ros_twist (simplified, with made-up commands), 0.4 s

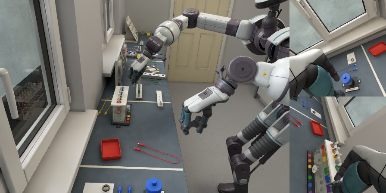R 823 23 194, 28 -12 -95, 54 84 5, 0, tips 21 43 153, 24 70 155, 8 55 83. L 525 626 308, 0 1 -100, -93 -38 0, 15, tips 22 -34 153, 23 -83 155, 9 -54 93. Base. Camera 643 1279 777, 8 -88 -48, -99 -11 4

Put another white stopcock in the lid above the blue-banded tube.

right_twist: {linear: {x: 0.139, y: 0.064, z: 0.052}, angular: {x: 0.00, y: 0.00, z: 0.00}}
right_gripper: {position: 0.000}
right_thumb: {thumb_x: 0.000, thumb_y: 0.000, thumb_z: 0.000}
right_index: {index_x: 0.000, index_y: 0.000, index_z: 0.000}
right_middle: {middle_x: 0.000, middle_y: 0.000, middle_z: 0.000}
left_twist: {linear: {x: 0.000, y: 0.000, z: 0.000}, angular: {x: 0.00, y: 0.00, z: 0.00}}
left_gripper: {position: 0.014}
left_thumb: {thumb_x: 0.000, thumb_y: 0.000, thumb_z: 0.000}
left_index: {index_x: 0.000, index_y: 0.000, index_z: 0.000}
left_middle: {middle_x: 0.000, middle_y: 0.000, middle_z: 0.000}
cmd_vel: {linear: {x: 0.000, y: 0.000}, angular: {z: 0.000}}
